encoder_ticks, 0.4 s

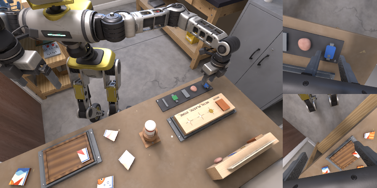R joints 119 10 -85 94 -61 97 -93, 340 31 243, 0 0 -100, 0 100 0, 110. L joints 96 124 -93 87 86 -92 -5, 116 669 47, 0 0 -100, -53 85 0, 40. Torso joints 392. Base. Camera 591 395 613, -54 -7 -84, -10 99 -1
3397,2158,1076,3120,1354,3147,995,110,3144,3464,988,3040,3031,1004,1989,40,392,0,0,2048

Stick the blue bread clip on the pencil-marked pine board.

3397,2158,1076,3120,1354,3147,995,110,3149,3464,951,3038,3030,1038,1990,40,391,0,0,2048
